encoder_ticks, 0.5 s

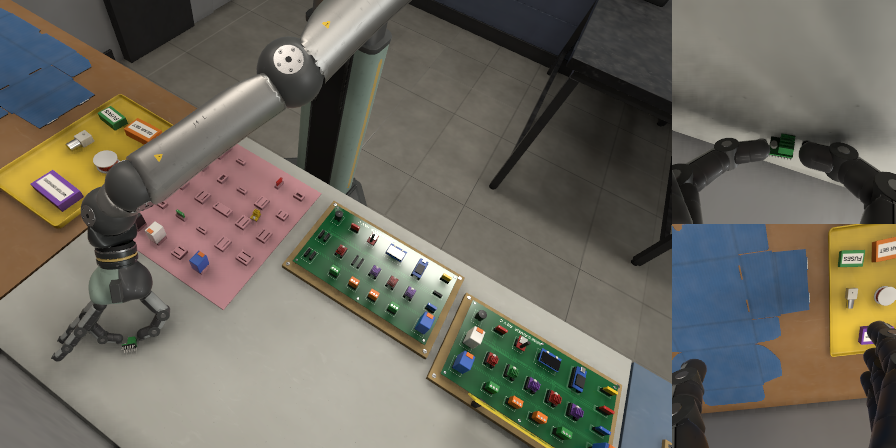R joints -34 136 23 90 -69 37 31, 536 -449 333, 0 0 -100, 0 100 0, 126, tips 0 -75 145, 23 74 147, 0 74 147, -23 74 147. L joints 64 -4 -76 21 -35 -54 46, 783 159 5, 49 43 -76, -75 66 -11, 21, tips 0 20 129, 23 -102 129, 0 -18 131, -23 -99 132. Torso joints 781. Base. Camera 795 484 728, -51 -21 -84, -56 82 13
1664,3599,2314,3075,1263,2467,2396,126,0,-75,145,23,74,147,0,74,147,-23,74,147,2773,2008,1182,2291,1653,1435,2568,21,0,20,129,23,-102,129,0,-18,131,-23,-99,132,781,0,0,2048

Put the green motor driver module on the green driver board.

1664,3599,2314,3075,1263,2467,2395,126,0,-75,145,23,74,147,0,74,147,-23,74,147,2773,2007,1183,2291,1654,1435,2568,7,0,13,129,23,-103,129,0,-10,131,-23,-102,129,781,0,0,2048
